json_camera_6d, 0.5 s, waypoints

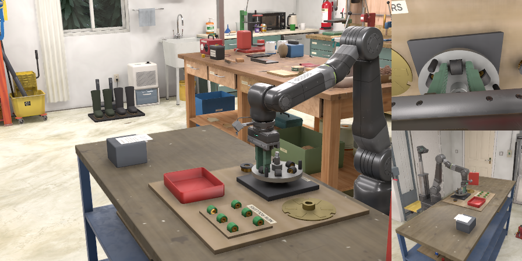R 209 113 1552, 3 96 27, -43 -23 87, 30. Base. Camera 1705, -3 -96 -27
{"arm": {"position": [0.209, 0.113, 1.552], "rotation": [-0.903, 0.145, -0.404, -0.428, -0.235, 0.873], "gripper": 0.030}, "base": [0.000, 0.000, 0.000]}

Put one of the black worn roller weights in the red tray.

{"arm": {"position": [0.209, 0.114, 1.551], "rotation": [-0.903, 0.143, -0.405, -0.428, -0.234, 0.873], "gripper": 0.000}, "base": [0.000, 0.000, 0.000]}
